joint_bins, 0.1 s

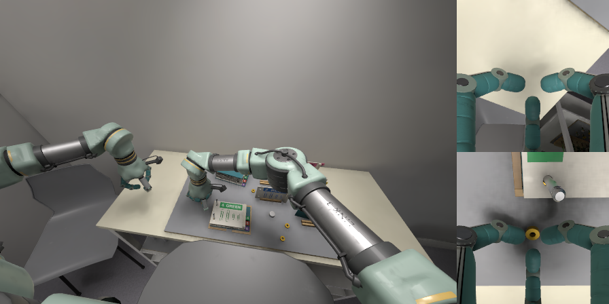R joints 80 -15 -106 67 -120 88 89, 438 173 27, 0 0 -100, -86 50 0, 21, tips 0 -18 133, 16 9 132, -16 10 132. L joints 86 71 -95 111 -125 99 -110, 418 400 120, 0 0 -100, -50 -87 0, 21, tips 0 18 132, 16 -9 133, -16 -10 132. Torso joints 366. Base. Camera 109 16 628, 74 11 -67, 15 -99 0

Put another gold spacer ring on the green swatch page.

128 128 128 128 128 128 128 23 128 128 128 127 128 128 129 127 128 125 118 129 120 128 126 133 37 128 128 128 128 128 128 128 128 128 128 128 128 128
